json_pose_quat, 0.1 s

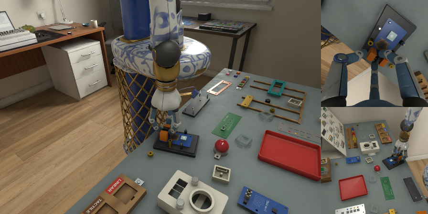R 317 -222 56, -1 0 -100, 55 -83 -1, 30, tips 0 -28 146, 17 10 149, -18 10 149. Base. Camera 709 -555 480, -65 52 -56, 63 78 -2
{"arm": {"position": [0.317, -0.222, 0.056], "rotation": [0.002, -0.957, -0.290, 0.003], "gripper": 0.030, "thumb": [0.000, -0.028, 0.146], "index": [0.017, 0.010, 0.149], "middle": [-0.018, 0.010, 0.149]}, "base": [0.000, 0.000, 0.000]}

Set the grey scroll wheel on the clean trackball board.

{"arm": {"position": [0.318, -0.221, 0.076], "gripper": 0.014, "index": [0.013, 0.010, 0.148], "middle": [-0.014, 0.010, 0.148]}}
